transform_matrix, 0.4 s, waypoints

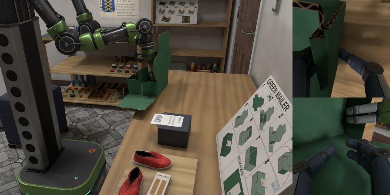R 615 7 938, 17 58 -80, -6 82 57, 16, tips 0 -17 146, 12 16 147, -12 17 146. L 597 134 831, 22 -25 -94, 10 97 -23, 3, tips 0 1 143, 12 -18 143, -12 -19 146. Base. Camera 795 -1217 1378, -17 88 -44, 98 18 -1
right matrix: -0.984 -0.064 0.165 0.615 0.044 0.816 0.577 0.007 -0.172 0.575 -0.800 0.938; gripper: 0.016; thumb: 0.000 -0.017 0.146; index: 0.012 0.016 0.147; middle: -0.012 0.017 0.146
left matrix: -0.970 0.101 0.222 0.597 0.044 0.968 -0.246 0.134 -0.240 -0.228 -0.944 0.831; gripper: 0.003; thumb: 0.000 0.001 0.143; index: 0.012 -0.018 0.143; middle: -0.012 -0.019 0.146
base: 0.000 0.000 0.000

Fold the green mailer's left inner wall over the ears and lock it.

right matrix: -0.984 -0.064 0.165 0.615 0.043 0.816 0.576 0.007 -0.172 0.575 -0.800 0.938; index: 0.012 0.016 0.146; middle: -0.012 0.018 0.146
left matrix: -0.969 0.103 0.226 0.596 0.046 0.969 -0.244 0.133 -0.244 -0.226 -0.943 0.831; gripper: 0.000; thumb: 0.000 -0.016 0.133; index: 0.012 0.005 0.130; middle: -0.012 -0.002 0.138
base: -0.001 0.000 0.000
